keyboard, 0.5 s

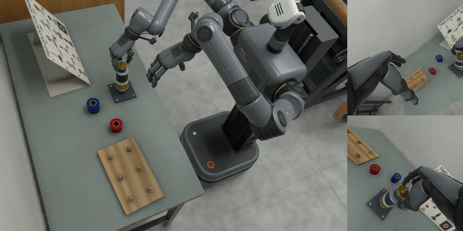R -76 1070 857, 1 100 -1, -80 0 -61, 29, tips 16 15 123, 26 77 125, 6 43 75, -13 40 67. L 92 822 642, 0 100 0, 91 0 41, 96, tips 17 13 122, 29 -106 123, 6 -107 125, -18 -107 121. Base. Camera 2058, 12 86 50, 99 -14 0

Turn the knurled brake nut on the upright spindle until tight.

R> a1 s3 q48
